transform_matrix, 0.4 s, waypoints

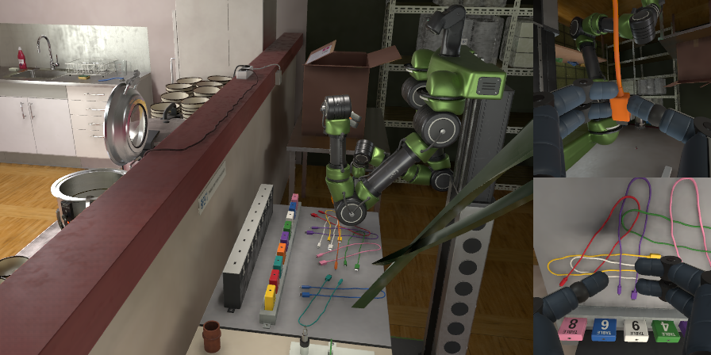R 289 -259 188, 0 2 -100, -17 98 2, 25, tips 0 -22 130, 12 20 130, -12 20 130. L 344 53 611, -44 -75 -48, 82 -56 13, 9, tips 0 13 126, 12 -12 130, -12 -15 131. Base. Camera 360 1747 1097, 15 -91 -39, -99 -17 1
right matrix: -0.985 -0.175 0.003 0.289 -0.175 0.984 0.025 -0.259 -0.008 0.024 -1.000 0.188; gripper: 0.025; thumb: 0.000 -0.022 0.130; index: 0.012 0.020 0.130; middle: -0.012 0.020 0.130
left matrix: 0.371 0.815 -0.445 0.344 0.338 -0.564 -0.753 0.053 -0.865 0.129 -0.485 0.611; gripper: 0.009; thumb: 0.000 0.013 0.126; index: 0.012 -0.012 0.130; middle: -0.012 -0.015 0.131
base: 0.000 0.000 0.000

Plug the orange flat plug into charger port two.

right matrix: -0.985 -0.175 0.004 0.289 -0.175 0.984 0.025 -0.259 -0.009 0.024 -1.000 0.188; index: 0.012 0.021 0.131; middle: -0.012 0.021 0.131
left matrix: -0.168 0.894 -0.414 0.403 0.105 -0.402 -0.910 0.077 -0.980 -0.196 -0.026 0.562; gripper: 0.000; thumb: 0.000 0.000 0.119; index: 0.012 -0.001 0.124; middle: -0.012 -0.001 0.124
